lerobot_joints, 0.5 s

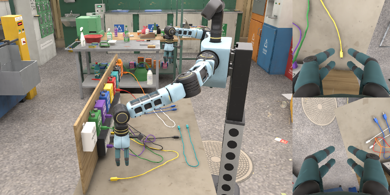R joints 101 80 -90 119 -84 98 130, 401 -330 1116, 2 0 -100, 0 100 0, 30, tips 18 -23 131, 19 24 131, -19 23 131, -19 -24 131. L joints 92 87 -113 57 -78 72 79, 346 689 960, 1 0 -100, -37 93 -1, 30, tips 19 23 131, 19 -23 131, -19 -23 131, -19 23 131. Torso joints 784. Base. Camera -52 1533 1657, 29 -87 -40, -95 -32 -1
{"right_j1.pos": 100.9, "right_j2.pos": 79.7, "right_j3.pos": -89.7, "right_j4.pos": 118.9, "right_j5.pos": -83.8, "right_j6.pos": 97.7, "right_j7.pos": 129.8, "right_grip.pos": 27, "right_thumb_x.pos": 18.4, "right_thumb_y.pos": -22.7, "right_thumb_z.pos": 130.7, "right_index_x.pos": 18.6, "right_index_y.pos": 23.5, "right_index_z.pos": 130.9, "right_middle_x.pos": -18.6, "right_middle_y.pos": 23.1, "right_middle_z.pos": 131.1, "right_ring_x.pos": -18.6, "right_ring_y.pos": -23.5, "right_ring_z.pos": 131.0, "left_j1.pos": 92.3, "left_j2.pos": 87.2, "left_j3.pos": -112.6, "left_j4.pos": 56.7, "left_j5.pos": -77.9, "left_j6.pos": 72.5, "left_j7.pos": 79.5, "left_grip.pos": 27, "left_thumb_x.pos": 18.7, "left_thumb_y.pos": 22.9, "left_thumb_z.pos": 131.1, "left_index_x.pos": 18.6, "left_index_y.pos": -23.1, "left_index_z.pos": 131.2, "left_middle_x.pos": -18.6, "left_middle_y.pos": -23.2, "left_middle_z.pos": 130.8, "left_ring_x.pos": -18.6, "left_ring_y.pos": 23.3, "left_ring_z.pos": 130.8, "t1.pos": 784.4, "forward.pos": 0.0, "left.pos": 0.0, "turn_left.pos": 0.0}

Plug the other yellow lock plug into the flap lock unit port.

{"right_j1.pos": 101.0, "right_j2.pos": 79.9, "right_j3.pos": -89.6, "right_j4.pos": 119.1, "right_j5.pos": -83.8, "right_j6.pos": 97.7, "right_j7.pos": 129.9, "right_grip.pos": 27, "right_thumb_x.pos": 18.4, "right_thumb_y.pos": -22.7, "right_thumb_z.pos": 130.8, "right_index_x.pos": 18.6, "right_index_y.pos": 23.8, "right_index_z.pos": 130.7, "right_middle_x.pos": -18.6, "right_middle_y.pos": 23.1, "right_middle_z.pos": 131.2, "right_ring_x.pos": -18.6, "right_ring_y.pos": -23.5, "right_ring_z.pos": 131.1, "left_j1.pos": 77.6, "left_j2.pos": 74.6, "left_j3.pos": -116.0, "left_j4.pos": 40.8, "left_j5.pos": -61.2, "left_j6.pos": 62.1, "left_j7.pos": 77.9, "left_grip.pos": 26, "left_thumb_x.pos": 18.7, "left_thumb_y.pos": 22.8, "left_thumb_z.pos": 131.2, "left_index_x.pos": 18.6, "left_index_y.pos": -23.0, "left_index_z.pos": 130.6, "left_middle_x.pos": -18.6, "left_middle_y.pos": -23.2, "left_middle_z.pos": 130.7, "left_ring_x.pos": -18.6, "left_ring_y.pos": 23.7, "left_ring_z.pos": 130.6, "t1.pos": 784.4, "forward.pos": -0.1, "left.pos": 0.1, "turn_left.pos": 0.0}
